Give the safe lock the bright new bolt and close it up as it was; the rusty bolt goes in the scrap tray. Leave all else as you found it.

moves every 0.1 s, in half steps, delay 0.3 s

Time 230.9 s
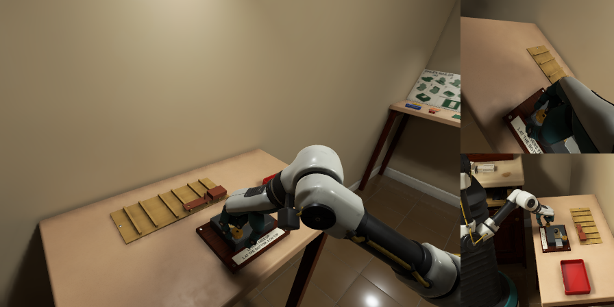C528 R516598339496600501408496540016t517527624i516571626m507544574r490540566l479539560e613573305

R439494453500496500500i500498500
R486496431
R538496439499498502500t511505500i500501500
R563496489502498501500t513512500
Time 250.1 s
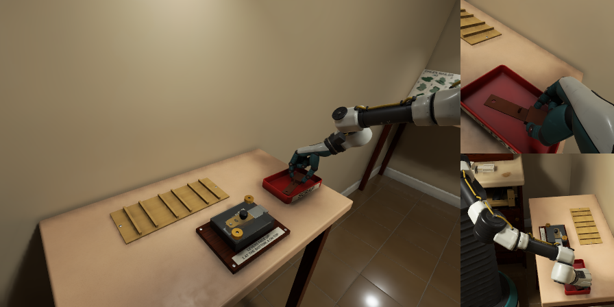C528 R568608417480595478421497562015t514526624i515568625m506545563r490543556l478541551e621519351

R500462496m500499506r501496503l500499504
R500444496499496502500t501495500i500505500r500499505l500499503
R500432496496490507500m500500506r500499503l501498505
R499424497492480514500m500500506r500501505l501500503
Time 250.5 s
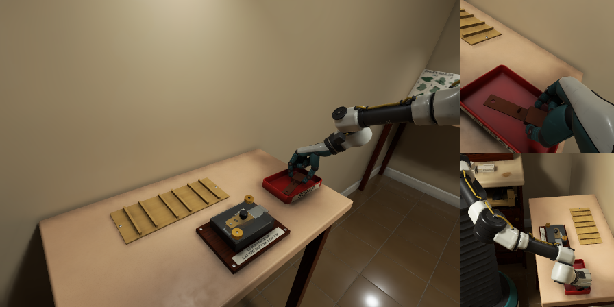C528 R568606417479595478422497562025t514519624i515575626m506544564r490543557l478541552e621514352

R501420498488474519500r500499505
R502430497488474519500l500500502
R503440495490476517500m500500501r500500502l500499502
R501456494493482512500r500500501
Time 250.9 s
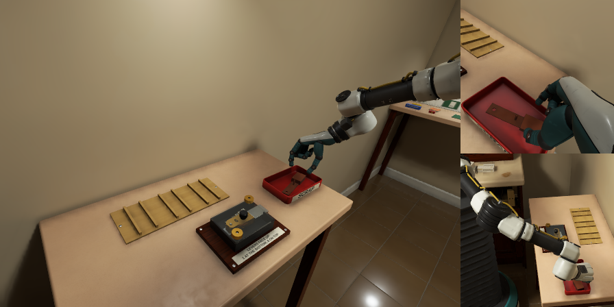C528 R567594417476593473417495555029t515516624i515578626m506543572r490541562l478540557e618508354

R500470493493488507500r500500501
R498482492
hold
hold
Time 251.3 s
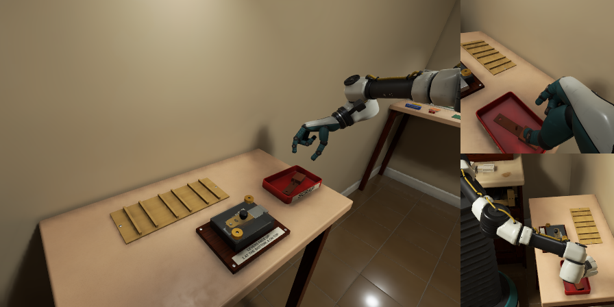C528 R568584418471589464410489543029t515516624i515578626m506543574r490540566l478539559e616516353

hold
hold
hold
hold
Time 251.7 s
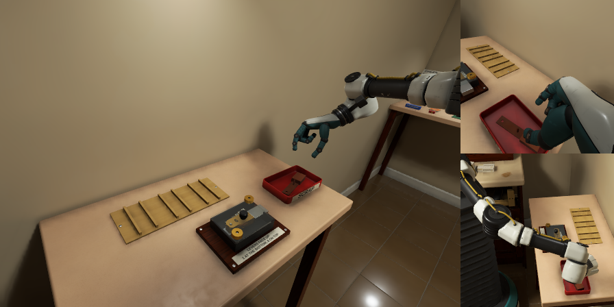C528 R568583417472588462410489542029t515516624i515578626m506543574r490540566l478539559e615516354

hold
hold
hold
hold
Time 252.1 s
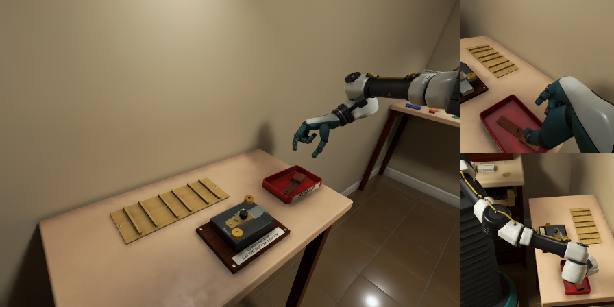C528 R568583417471588462410489542029t515516624i515578626m506543574r490540566l478539559e615516354

hold
hold
hold
hold
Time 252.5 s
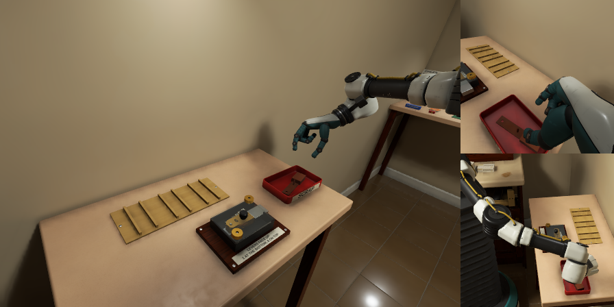C528 R568583417471588462410489542029t515516624i515578626m506543574r490540566l478539559e615516354

done
